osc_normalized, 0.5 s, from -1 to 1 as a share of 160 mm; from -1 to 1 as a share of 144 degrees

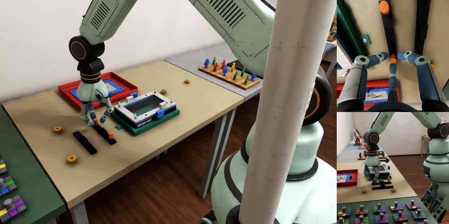R 475 189 38, -1 1 -100, 62 79 0, 26, tips 0 -21 147, 18 11 146, -18 11 146. Base. Camera -133 478 509, 57 -61 -55, -69 -72 8

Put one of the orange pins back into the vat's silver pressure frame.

[0.000, 0.000, 0.000, 0.000, 0.000, 0.000, 0.84, 0.000, 0.056, 0.000, -0.040, -0.028, -0.001, 0.042, -0.025, 0.000, 0.000, 0.000, 0.000]
